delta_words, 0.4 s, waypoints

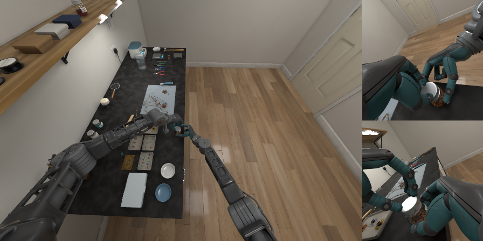R -16 745 407, -88 42 21, 22 -2 97, 41, tips 16 13 125, 24 69 126, 7 69 126, -10 43 56. L -32 696 408, 1 100 2, -79 3 -61, 22, tips 23 -30 123, 20 -69 125, 4 -65 125, -12 -64 122. Base. Head 13 57. Camera 771, 0 83 55, 100 0 0

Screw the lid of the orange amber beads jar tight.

R left 1 down 1 near 3 tipnear 1 close 14t503546485i497477492m499478491r500499500 L left 1 down 21 near 9 tipnear 1 cw 1 tipleft 1 close 15t497471488i501519494m501509496r500499500 B500500500
